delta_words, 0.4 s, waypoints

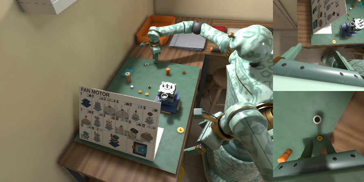R 48 847 1130, 0 100 0, -26 0 97, 38. L 140 593 334, -41 86 30, 58 -1 81, 110. Base. Camera 1728, -8 72 69, 99 11 0

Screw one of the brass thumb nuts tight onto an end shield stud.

R down 30 away 4 tipaway 0 L right 0 B500500500
